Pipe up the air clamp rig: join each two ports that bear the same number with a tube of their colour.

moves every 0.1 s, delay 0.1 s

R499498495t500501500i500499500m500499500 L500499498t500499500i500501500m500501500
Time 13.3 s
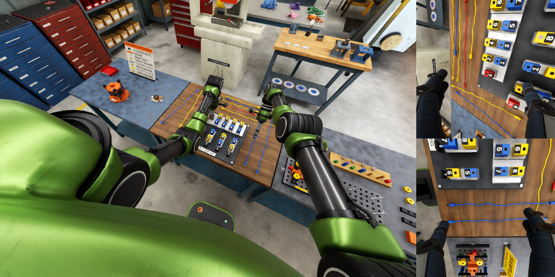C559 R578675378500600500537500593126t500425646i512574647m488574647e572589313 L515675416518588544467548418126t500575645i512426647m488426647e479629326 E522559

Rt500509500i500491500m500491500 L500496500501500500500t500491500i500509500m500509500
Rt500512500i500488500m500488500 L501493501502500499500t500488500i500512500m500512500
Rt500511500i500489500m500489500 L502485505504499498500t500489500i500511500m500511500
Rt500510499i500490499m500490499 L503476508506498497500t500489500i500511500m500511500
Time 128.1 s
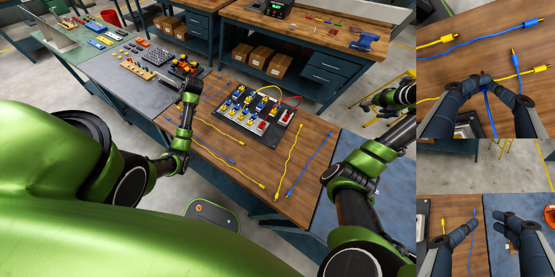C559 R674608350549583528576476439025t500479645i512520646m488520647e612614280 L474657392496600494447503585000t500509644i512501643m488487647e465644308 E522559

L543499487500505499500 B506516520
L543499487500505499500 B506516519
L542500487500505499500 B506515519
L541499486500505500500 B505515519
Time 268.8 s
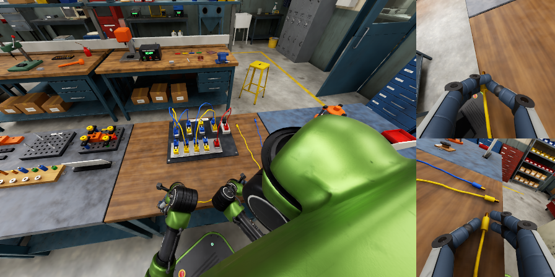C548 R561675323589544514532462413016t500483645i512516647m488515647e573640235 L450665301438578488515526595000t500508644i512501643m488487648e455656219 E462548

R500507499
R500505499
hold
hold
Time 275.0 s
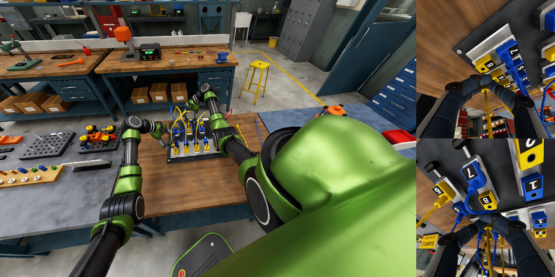C548 R470650422474590465595519476000t500493643i512499643m488515648e521613352 L450651376544590494549482585000t500510645i512502642m488488647e435619281 E462548

R500499499497502499500
R500499499494504498500
R500498500490507497500
R501498500488509496500
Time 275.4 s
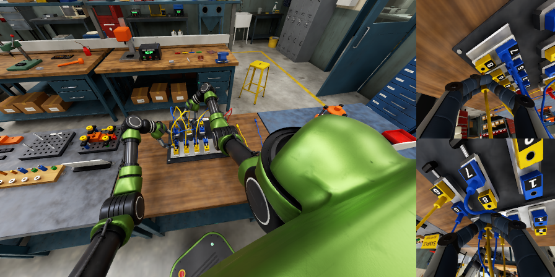C548 R470650422474589462595517473000t500493643i512499643m488515648e521612353 L450651376544590494549482585000t500510645i512502642m488488647e435619281 E462548

R501498500488509496500
R501499499490508496500
hold
hold
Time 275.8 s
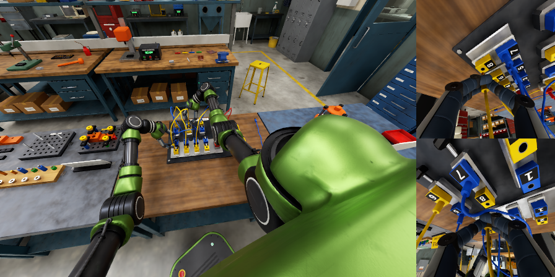C548 R470650422473584453592508462000t500493643i512499643m488515648e520607356 L450651376544590494549482585000t500510645i512502642m488488647e435619281 E462548

R500498498
hold
hold
hold
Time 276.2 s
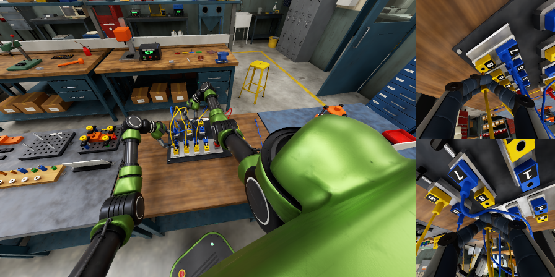C548 R470650422474584453592507461000t500493643i512499643m488515648e520606357 L450651376544590494549482585000t500510645i512502642m488488647e435619281 E462548

hold
hold
hold
hold
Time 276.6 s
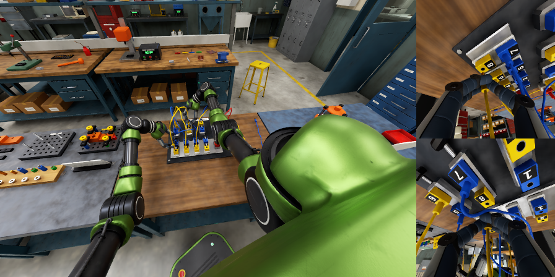C548 R470650422474584453592507461000t500493643i512499643m488515648e520606357 L450651376544590494549482585000t500510645i512502642m488488647e435619281 E462548

hold
hold
R500502498500500501500 L500504499500499500500
R500506498 L500509499
R500509499501501502500 L501511499
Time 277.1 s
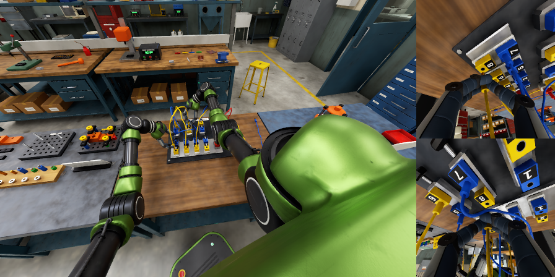C548 R470650422473584453592507461000t500493643i512499643m488515648e520606357 L450651376544590494549482585000t500510645i512502642m488488647e435619281 E462548

R499509499 L502508499
R499508497 L502505498
R499505496 L503504498
R499504495 L502503497
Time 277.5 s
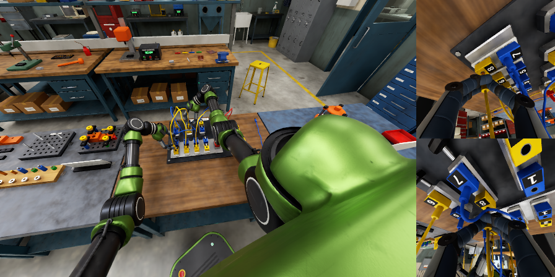C548 R470654422472584453591509461000t500493643i512499643m488515648e521607356 L451654377544590494549482586000t500510645i512502642m488488647e436620280 E462548

R499503496 L502503497
R499503496 L501503498t500486493m500515494
R499503496 L500503499
R499504497 L499502499
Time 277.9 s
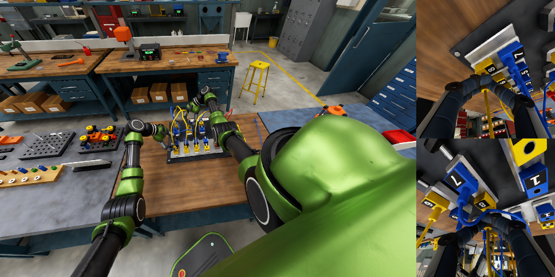C548 R470655422472584454591509461000t500493643i512499643m488515648e521608356 L451656376544590494549482586000t500509644i512502642m488488647e436621280 E462548

R500504498 Lt500486493i500503499m500517493
Rt500513494i500496498m500481493 Lt500483491i500506497m500520491
Rt500516491i500493496m500479491 Lt500480489i500508496m500523490
Rt500519489i500491495m500476489 Lt500478487i500510494m500525488
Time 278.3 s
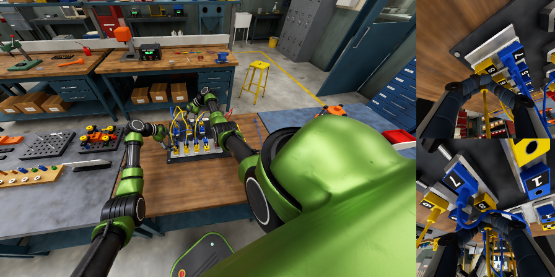C548 R470656422472584454591509461000t500494643i512499643m488515648e520608356 L451656377544590494549482585000t500508644i512502642m488487647e436620280 E462548

Rt500521487i500489493m500473487 Lt500475485i500512493m500528486
Rt500523485i500487492m500471485 Lt500473483i500513492m500530484
Rt500526483i500486491m500469484 Lt500474483
Lm500531484
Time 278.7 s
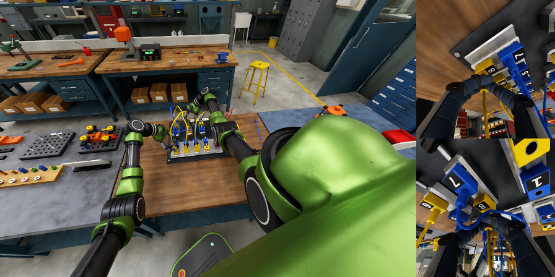C548 R470656422472584454591509461000t500495642i512497642m488515648e520607356 L451656377544590494549482585000t500507643i512504641m488486647e436620280 E462548

Rt500525484
hold
L500501499
R500503498 L500503499
R500505498 L500506500
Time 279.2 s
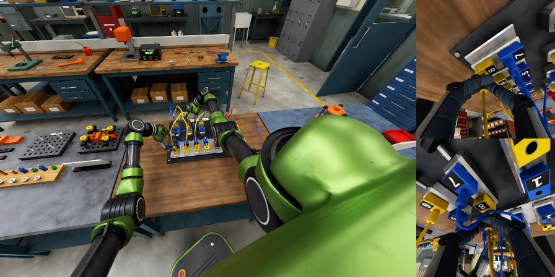C548 R470656422472584453591509461000t500496642i512497641m488515648e520607356 L451656377544590494549482585000t500507643i512504641m488486647e436620281 E462548

R500507498 L500508500
R500509498 L500509500
hold
hold
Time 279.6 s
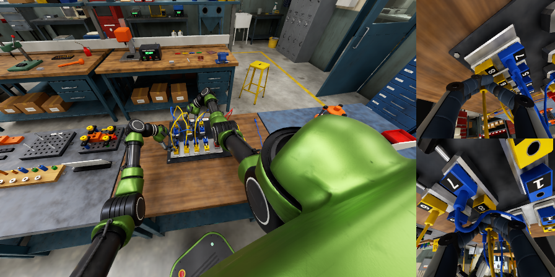C548 R470658422471584454591509461000t500496642i512497641m488515648e520607357 L451657377544590494549482585000t500506642i512504641m488486647e435620281 E462548

R500505499500500500500
Lt500476485m500532483
hold
hold
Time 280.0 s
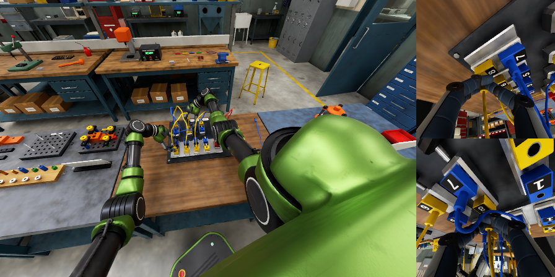C548 R470658423471584454591510461000t500496642i512497641m488515648e520606358 L451657377544590494549482585000t500506642i512504641m488486647e435620282 E462548

R500501498t500521487i500489494m500471486 L500502499t500487493i500506496m500517493
R500499498500500500500t500509495i500501500m500482492 L500499499t500499500i500501500m500501500
R500498498t500494502i500514504m500495497 L500498499t500501500i500499500m500499500
R500498498501500500500t500488504i500518505m500500499 L500498498501500501500t500502500i500497500m500498500
R500496497505500498500t500487504i500519505m500500499 L501494498501500505500t500503500i500496500m500497500
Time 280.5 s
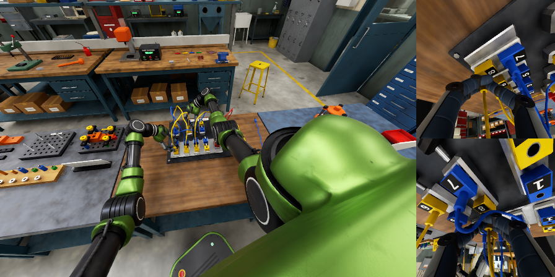C548 R470658422471584453591509461000t500494642i512500642m488516648e520607357 L451657377544590494549482586000t500508643i512503642m488484648e436620281 E462548

R500493495511500497500t500489503i500516504m500500499 L502489497502500510500t500501499
R499490493515500495500t500496501i500511502 L504485497503500514500
R500488493518500494500t500501500i500507501 L504485496503500514500t500502501i500490503m500501499
R500488493518499494500t500502499 L503489497502500511500t500504502i500488504m500502499
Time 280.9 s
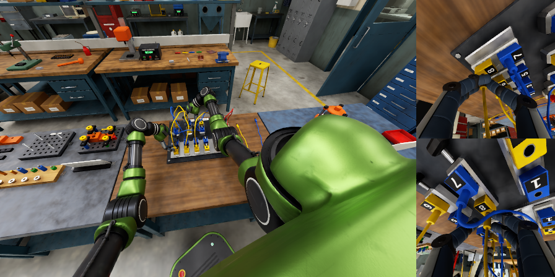C548 R470656421474588461592510462019t500481646i512519647m488516647e521615351 L452655376536593496550485585002t500510643i512500641m488482648e438621279 E462548

R500489494516499495500i500501500 Lt500505502i500488504
R499493496511500496500i500499500 Lt500504502i500492503
R499496497506500498500i500498500 Lt500503501
R500498498i500495499 Li500497501m500501500
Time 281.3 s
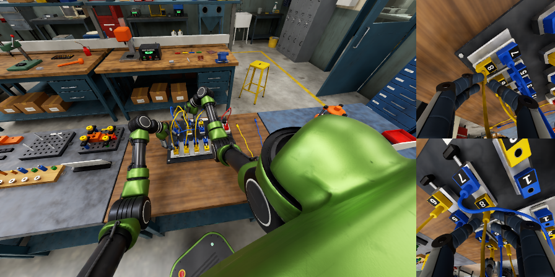C548 R470653420479595477593512464019t500483645i512522648m488515646e519623345 L452652376527596497551488585011t500514644i512489645m488483647e440622279 E462548

Ri500495499
hold
Li500499500
hold
Rt500504500i500496500m500497500 Lt500496500i500504500m500505499
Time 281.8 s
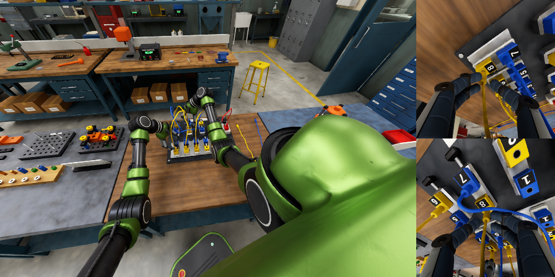C548 R470653420480596480593512464016t500483645i512516647m488515646e519624344 L452652376527596497551488585014t500516645i512485647m488484647e440622279 E462548

R499499500t500505500i500495500m500496500 L499500497500500499500i500505500m500506499
R498500501i500495500m500496500 L499500496t500496500m500506500
Rt500505500i500495500m500496500 L499500496t500496500i500505500m500505500
Rt500505500i500495500m500496500 Lt500496500i500505500m500505500
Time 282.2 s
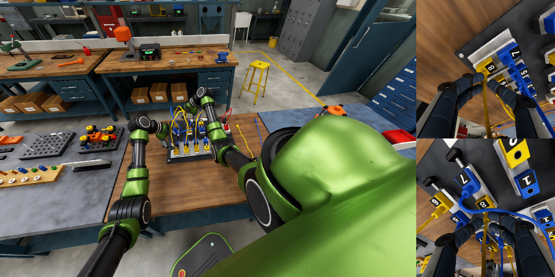C548 R470653421480596480593512464007t500488645i512512647m488512646e519623344 L452653376528596497551488585005t500512645i512489647m488490647e440622279 E462548

Rt500505500i500495500m500496500 Lt500496500i500505500m500505500
Rt500505500i500494500m500501500 L500500498t500496500i500505500m500505500
R500500499t500505500i500494500m500501500 L500501498t500495500i500505500m500501500
R500503498t500505500i500494500 L500504498t500495500i500505500m500500499
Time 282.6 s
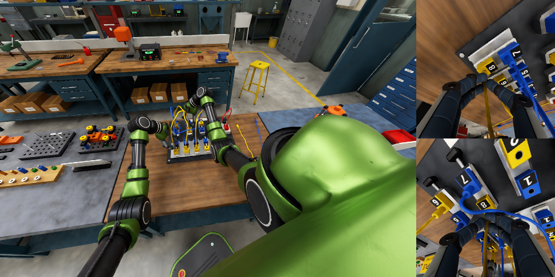C548 R470653421480596480593512464000t500493646i512506647m488511647e519623345 L452653376528596497551488585000t500509646i512495647m488493648e440623279 E462548

R501506498t500502499i500498499m500499499 L500507499t500498500i500502500m500503499
R501509497t500506497i500494497m500493498 L500510500t500494497i500505498m500509497
R501512497t500506497 L500513501t500494497
R501515498 L500516501
